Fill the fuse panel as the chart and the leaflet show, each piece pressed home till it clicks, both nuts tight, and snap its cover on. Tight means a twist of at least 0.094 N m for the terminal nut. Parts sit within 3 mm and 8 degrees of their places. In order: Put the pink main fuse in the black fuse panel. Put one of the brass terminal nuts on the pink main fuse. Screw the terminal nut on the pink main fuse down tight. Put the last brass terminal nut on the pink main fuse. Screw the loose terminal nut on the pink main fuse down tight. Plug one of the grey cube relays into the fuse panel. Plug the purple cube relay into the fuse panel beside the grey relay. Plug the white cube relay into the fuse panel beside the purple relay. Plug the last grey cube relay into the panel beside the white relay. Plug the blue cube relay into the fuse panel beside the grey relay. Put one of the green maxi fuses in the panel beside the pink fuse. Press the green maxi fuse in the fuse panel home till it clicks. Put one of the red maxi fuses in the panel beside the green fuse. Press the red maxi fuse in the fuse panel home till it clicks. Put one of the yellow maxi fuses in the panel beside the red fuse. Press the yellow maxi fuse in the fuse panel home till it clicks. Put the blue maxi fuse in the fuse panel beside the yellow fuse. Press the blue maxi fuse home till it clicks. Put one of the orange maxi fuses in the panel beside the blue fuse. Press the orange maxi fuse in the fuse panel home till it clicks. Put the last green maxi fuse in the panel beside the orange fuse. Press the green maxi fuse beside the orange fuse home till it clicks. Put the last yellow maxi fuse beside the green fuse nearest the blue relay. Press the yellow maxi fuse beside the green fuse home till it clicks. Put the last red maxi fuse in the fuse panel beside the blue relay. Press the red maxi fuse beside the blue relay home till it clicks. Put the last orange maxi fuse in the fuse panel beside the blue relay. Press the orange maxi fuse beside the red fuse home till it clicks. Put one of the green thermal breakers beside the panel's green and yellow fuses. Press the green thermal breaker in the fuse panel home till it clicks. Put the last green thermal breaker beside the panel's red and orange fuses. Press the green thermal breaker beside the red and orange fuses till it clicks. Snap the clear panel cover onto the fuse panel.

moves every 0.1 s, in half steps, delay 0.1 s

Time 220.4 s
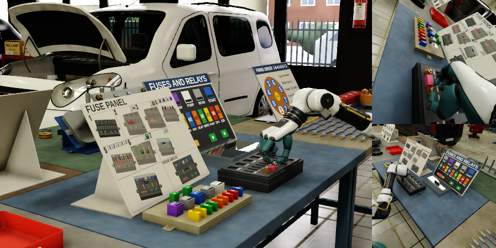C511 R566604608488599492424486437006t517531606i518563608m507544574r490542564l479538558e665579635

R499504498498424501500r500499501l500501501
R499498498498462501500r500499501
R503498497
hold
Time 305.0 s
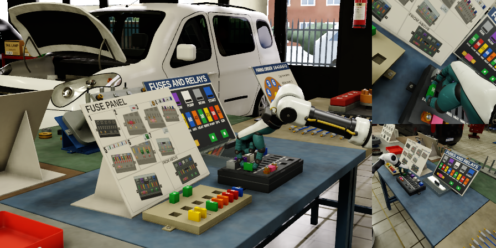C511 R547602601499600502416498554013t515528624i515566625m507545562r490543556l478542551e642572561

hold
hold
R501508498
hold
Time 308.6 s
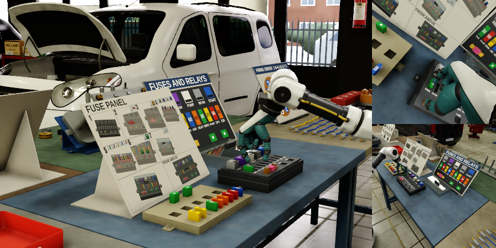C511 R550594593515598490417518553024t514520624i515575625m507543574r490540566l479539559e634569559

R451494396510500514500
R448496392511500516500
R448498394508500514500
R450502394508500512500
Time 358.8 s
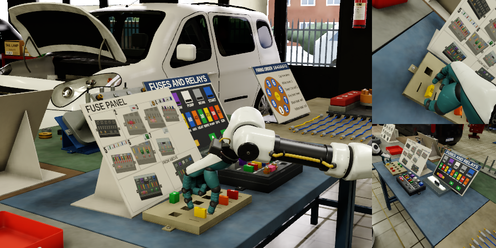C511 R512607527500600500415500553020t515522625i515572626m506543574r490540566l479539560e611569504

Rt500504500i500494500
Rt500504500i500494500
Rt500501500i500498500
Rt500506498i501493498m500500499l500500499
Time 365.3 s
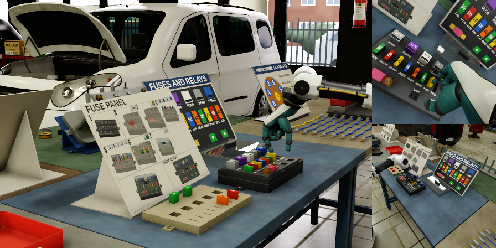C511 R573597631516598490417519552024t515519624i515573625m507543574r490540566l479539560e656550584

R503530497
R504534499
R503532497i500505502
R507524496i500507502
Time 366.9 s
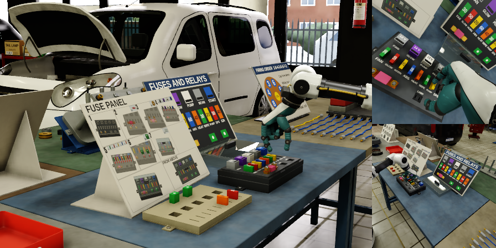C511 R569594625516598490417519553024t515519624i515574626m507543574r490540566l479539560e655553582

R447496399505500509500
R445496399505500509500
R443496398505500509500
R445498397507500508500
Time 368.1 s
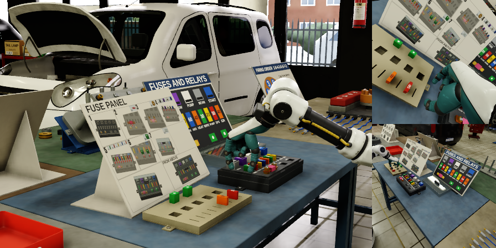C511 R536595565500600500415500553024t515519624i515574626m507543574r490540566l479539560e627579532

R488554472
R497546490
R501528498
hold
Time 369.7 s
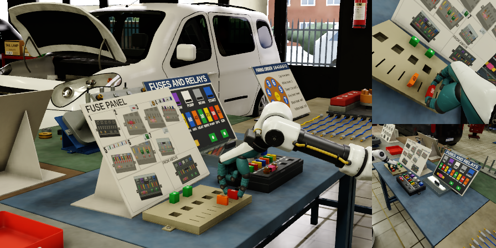C511 R533607560500600500416500554014t515525624i515564626m507543572r490540564l479539558e628581527

R505428503t502517495m500500497r500500497l501501497
R510418514t502518495m500500497r500500497
R523432543m500500497r500500497l500500498
R538456572m500500497r500500497l500500498
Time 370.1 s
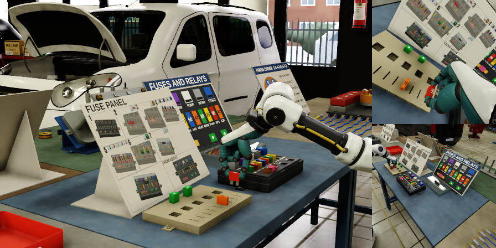C511 R535593564500600500416499554013t515525624i515564626m507544568r490540561l479540555e626578532

R547480590
R548490594t502517495m500500497r500501497l500501498
R548494594
R548494592
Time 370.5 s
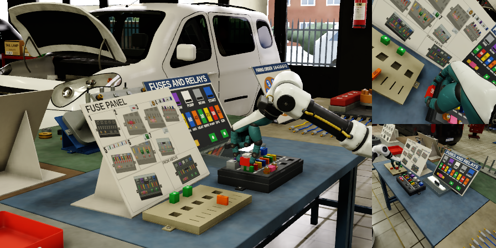C511 R544591584500600500416500554013t516525624i515564626m507544565r490541557l479541552e636575552

R550496592m500501498r499501499l500501499
R550496594
R549496596
R548494594r500502499l500500499
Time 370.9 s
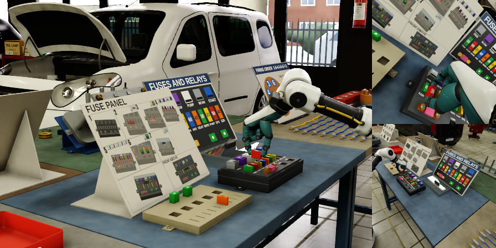C511 R554591603500600500416500554014t516525624i515564626m507545563r490542557l478542552e649566571

R548496594
R548496592
R548496594
R548496594
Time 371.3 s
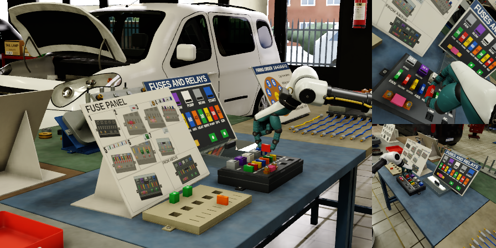C511 R563591623500600500416500554014t516525624i515564626m507545563r490543556l478542551e660552584

R544504587
R539514576
R527528550
R515536523
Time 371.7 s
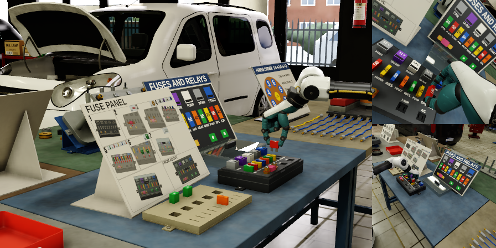C511 R570593638500600500416500554014t516525624i515564626m507545563r490543556l478542551e663545588

R505528503
hold
hold
hold
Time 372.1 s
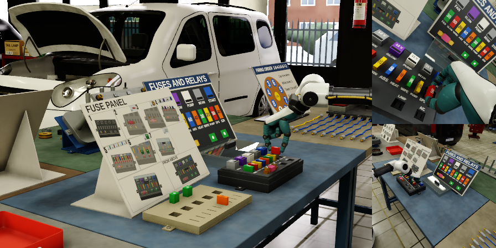C511 R571598640500600500416500554014t516525624i515564626m507545563r490543556l478542551e663547586

R499496498502498501500
R498498499504498501500
R498502499
R499506498
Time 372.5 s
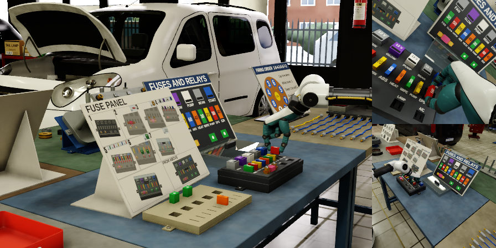C511 R571598640500600502415499553014t516525624i515564626m507545563r490543556l478542551e662548586

R501508498
R501512498
R501514498
R503512497
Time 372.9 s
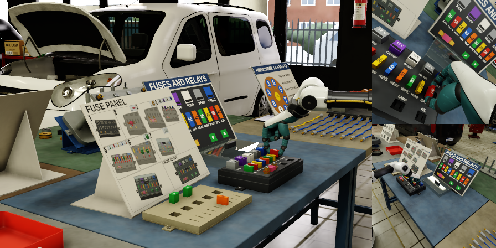C511 R571601640499600502415498553014t516525624i515563626m507545563r490543556l478542551e661550585

R503514497
R501514498
hold
hold
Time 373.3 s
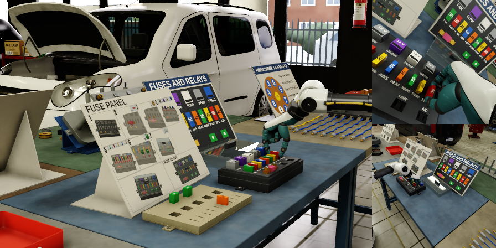C511 R571602640499600502415498553014t516525624i515563625m507545563r490543556l478542551e661551584

R501502498t501513497i502488496
R501498498500500500500t500504499i500496499
R501496498t500499500i500501500
R501492498t500497500i500503500
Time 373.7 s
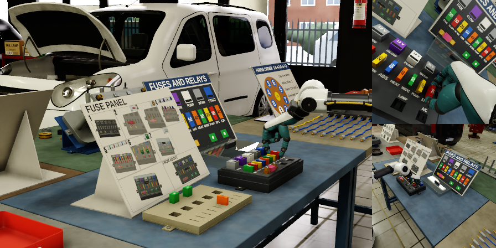C511 R571602640499600502415498553016t516523624i515564626m507545563r490543556l478542551e661551584

R501482498t500495500i500505500
R501472496t500493500i500510500m500499505r500498504l501499504
R503468495t500496500i500508500m500498507r500499503l500499503
R507472494t500501501i500504500m499498507r500498506l501498506
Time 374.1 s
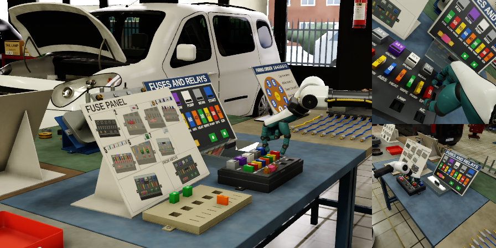C511 R571599640499600502415498553025t516518624i515572626m507544566r490542558l478541553e662549585

R512478492493500492500m499500506r500499504l500499503
R517486487486500481500r500500504l500500503
R520488484483502476500t499501500m500501503r500500502l500500502
R522494483483502476500r500500502
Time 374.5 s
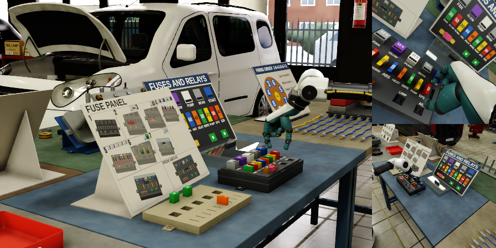C511 R574595638509599495416511553024t515520625i515574626m506543573r490541563l478540558e660546587

R517504487489500484500r500500502l501500501
R508514491496500493500r500500502l501500501
R503520497499500498500r500499501
R503524497r500499501
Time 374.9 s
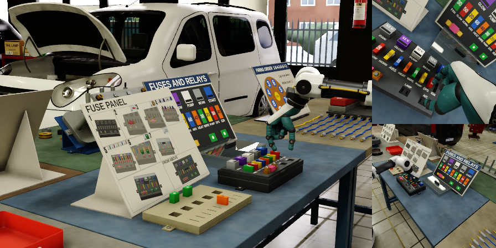C511 R576597636516598490417519552023t515520625i515572625m506543574r490541566l479539559e657548585

R505532496
R505536496
R505532496i499505501
R507526496
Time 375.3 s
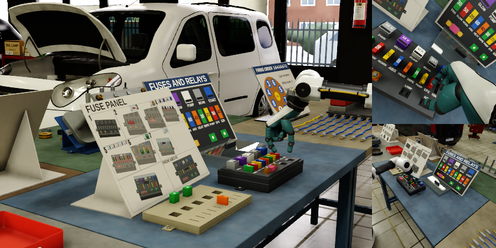C511 R575598637514599491417517552021t515520625i516569624m506543574r490540566l479539559e656549585

R509502495i499508502
R509480495i499509502
R505478496
R501482496
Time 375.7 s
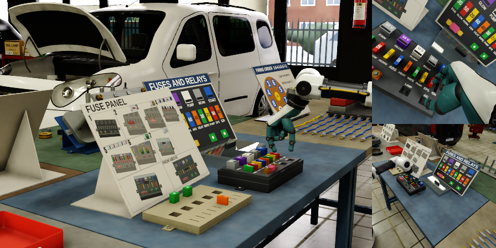C511 R576596637516598490417519552025t515520625i515577626m506543574r490540566l479539559e657547586

Ri500498500
Ri500496500
hold
hold
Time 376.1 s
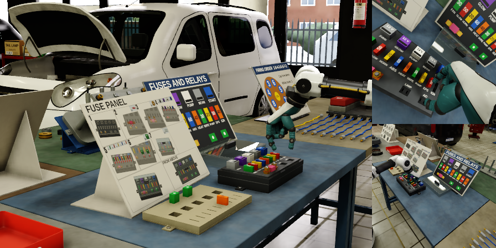C511 R576596636517598490417520552024t515520625i515575626m506543574r490540566l479539559e657547586

R489490476
R475484451501500502500
R461484424503500503500
R453492412504500505500
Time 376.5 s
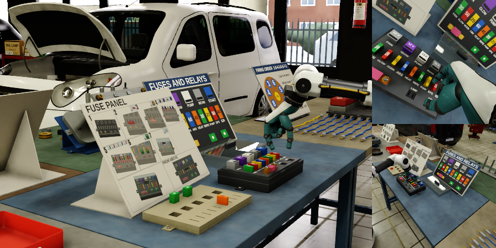C511 R572594628515598490417518553024t515520625i515574626m506543574r490540566l479539559e657549585

R447496403504500507500
R446496401504500507500
R447496403504500507500
R447498403504500507500
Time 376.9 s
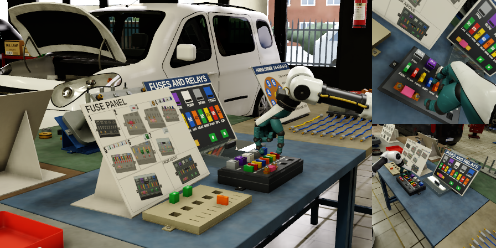C511 R561594609511599493416512553024t515520625i515574626m506543574r490540566l479539559e651561576

R447498403504500507500
R447496403504500507500
R447496403506500507500
R446498401506498507500
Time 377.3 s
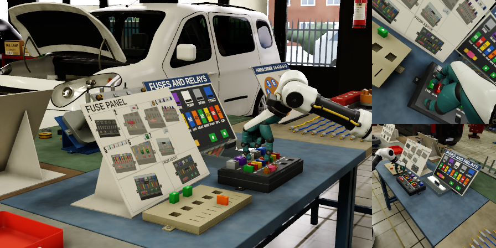C511 R549594590505600497416506554024t515520625i515574626m506543574r490540566l479539559e640572559

R448498401505498509500
R449496403504500507500
R447496403504500505500
R447498403
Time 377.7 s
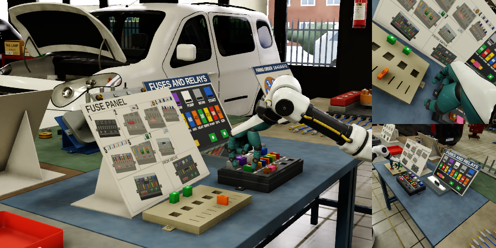C511 R538593570501600500416501553024t515520625i515574626m506543574r490540566l479539559e629578538

R447504405501500502500
R450510408
R460528426
R475548449
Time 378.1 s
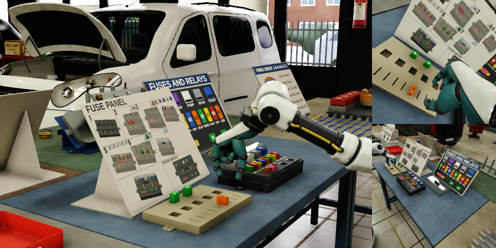C511 R528595554500600500416500554024t515520625i515574626m506543574r490540566l479539559e621577524

R489554476
R497546490
R501524498
hold
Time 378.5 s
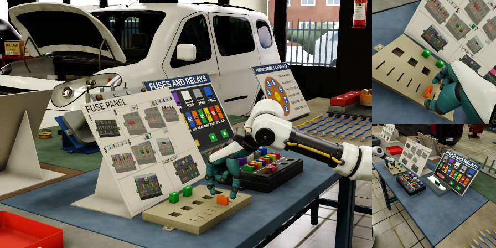C511 R526606549500600500415500553024t515520625i515574626m506543574r490540566l479539559e622578518

hold
hold
R502504499t500506500i500492500
R502510499
Rt500506499i500491499
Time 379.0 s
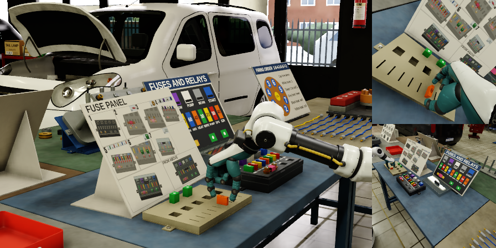C511 R526607549500600500415500553022t515521625i515573626m506543574r490540566l479539559e622578518

Rt500505499i501492499
Rt500501500i500496499
R501492498t501507499i502491498m500500499r500500499
R503472497t501514496i502485495m500500497r500500497l500500497
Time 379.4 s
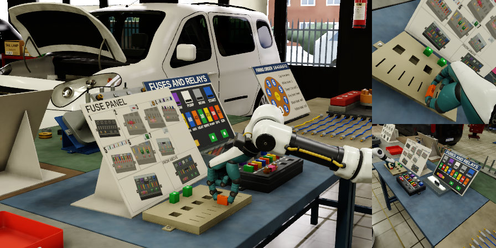C511 R526608549500600500416500553015t515525625i515566626m506543574r490540566l479539559e622578518

R504448499t502519495i503482494
R506426507m500500497r500500497
R513418521m500500497r500500497l501501498
R527434550m500500497l501501498
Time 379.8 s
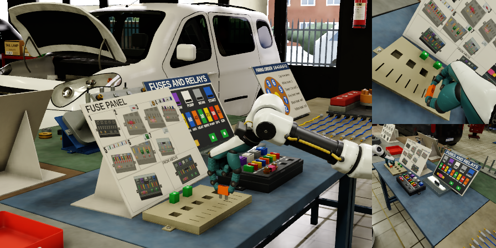C511 R526598550500600500416500554013t515526624i516565625m506544570r490540563l479540556e620576520

R544460581m500500497r500500497l501501498
R553484597m500500497l500500498
R555492601m500500497r500501497l500500498
R554496599
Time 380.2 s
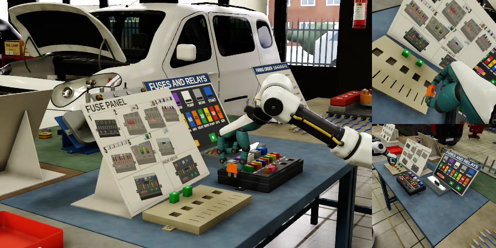C511 R535591567500600500416500553013t515526624i516565625m506544566r490540559l479541553e627577538

R553494597m500500497r500501498l500501498
R554494599
R554496599
R555496601m500501499r499501499
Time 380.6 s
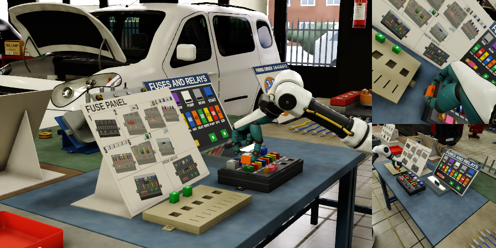C511 R545591588500600500415500553013t515526624i516565625m506544563r490541557l478541551e640572559

R554496599
R554494599
R554494599r500502499
R554494599
